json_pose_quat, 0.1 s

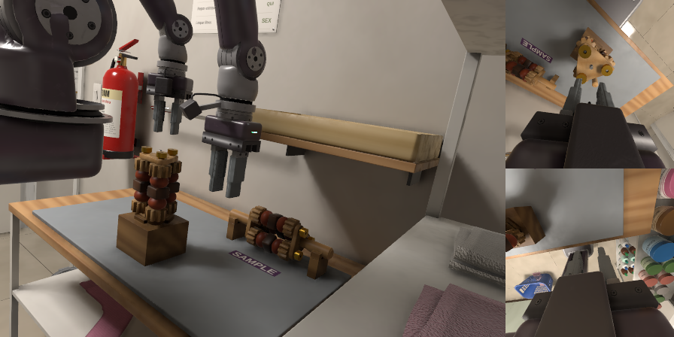R 332 -232 252, 1 0 -100, 0 -100 0, 31. L 403 40 318, -1 -1 -100, -46 89 0, 31. Base. Camera -109 -621 405, 78 59 -19, 62 -77 14
{"right": {"position": [0.332, -0.232, 0.252], "rotation": [0.002, -1.000, 0.001, -0.003], "gripper": 0.031}, "left": {"position": [0.403, 0.040, 0.318], "rotation": [0.005, 0.238, -0.971, 0.004], "gripper": 0.031}, "base": [0.000, 0.000, 0.000]}

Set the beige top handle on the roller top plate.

{"left": {"position": [0.423, 0.063, 0.300], "rotation": [0.000, 0.430, -0.903, 0.000]}}
